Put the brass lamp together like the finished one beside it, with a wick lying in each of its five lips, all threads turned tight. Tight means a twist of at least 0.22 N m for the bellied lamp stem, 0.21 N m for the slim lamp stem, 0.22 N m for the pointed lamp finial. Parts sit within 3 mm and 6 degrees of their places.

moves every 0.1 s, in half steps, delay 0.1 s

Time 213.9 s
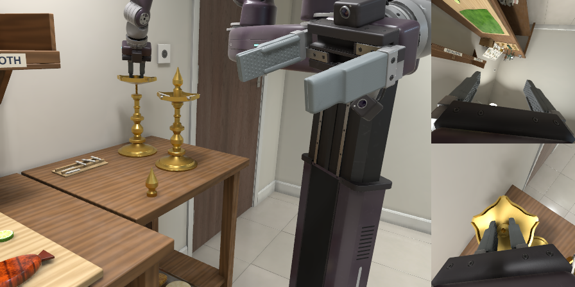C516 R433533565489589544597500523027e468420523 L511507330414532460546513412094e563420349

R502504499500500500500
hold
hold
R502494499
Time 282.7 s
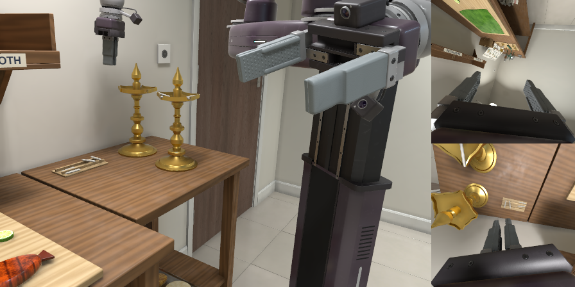C516 R420520527494600499481498402013e467411512 L511508330414532460546513412094e562420349

R487554490515416506500
R488554491515414503500
R491556494515416503500
R492558496517416502500
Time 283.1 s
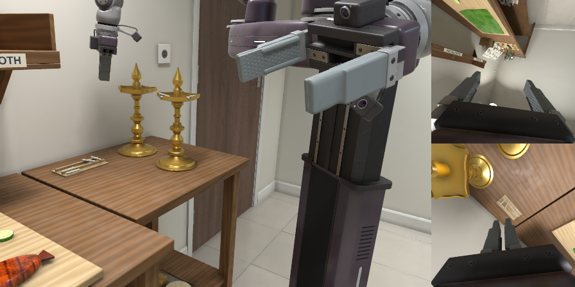C516 R416533524489599503549508413013e462418511 L511508330414532460546513412094e562420349

R493558498517416502500
R493558498518416501500
R494558499518418501500
R496560498520418500500e473546498 Le498500501
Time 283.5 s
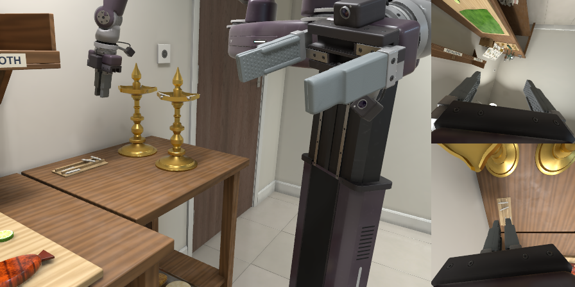C516 R414545523486599507590516459013e457428510 L511508330414532460546513412094e562420349

R497564500520416500500
R497566500520416497500
R497570500520418497500
R497574500523418497500
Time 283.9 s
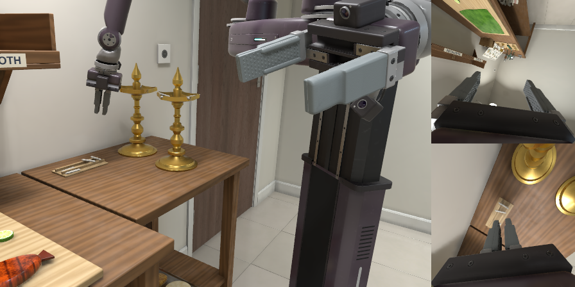C516 R413559522482598510597515519013e452439510 L511508330414532460546513412094e562420349

R498582501523418497500
R500586503522422496500
R498580504518440497500
R498566504513460497500
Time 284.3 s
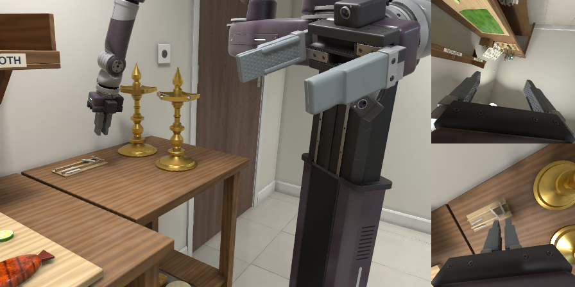C516 R413574522479597513574507567013e453456508 L511508330414532460546513412094e562420349

R500536503507480500500
hold
R500498500
hold
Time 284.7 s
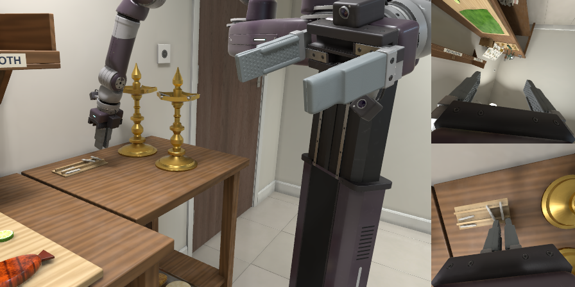C516 R413585522478596515554500584013e453466508 L511508330414532460546513412094e562420349

R501498502
hold
hold
hold
R492508506 Le498500511
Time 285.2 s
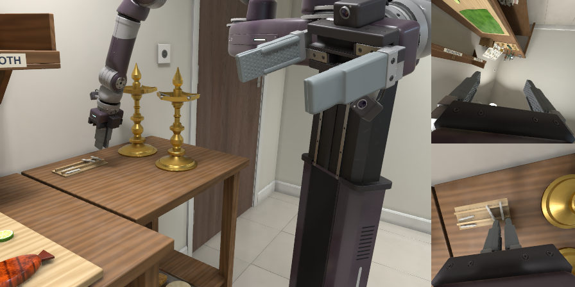C516 R413585522477596515555500584013e454466508 L511508330414532460546513412094e562420349

R480516513
R469524521
R461524525
R469528521
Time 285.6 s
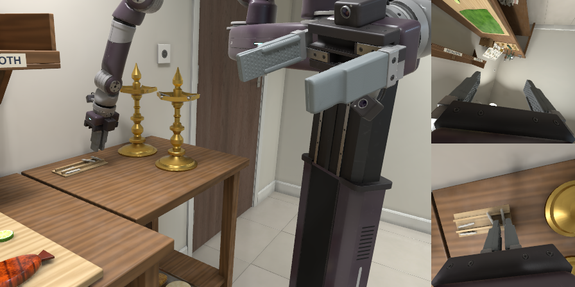C516 R409588525477596515555500584013e450469510 L511507330414532460546513412094e562420350

R475526517503500500500
R486522511
R495518504
R498514501
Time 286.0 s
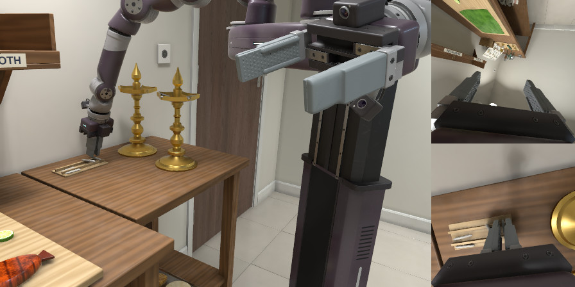C516 R404595528478596516555499584013e447476511 L511508330414532460546513412094e562420350

R500510500
R500504500
hold
hold
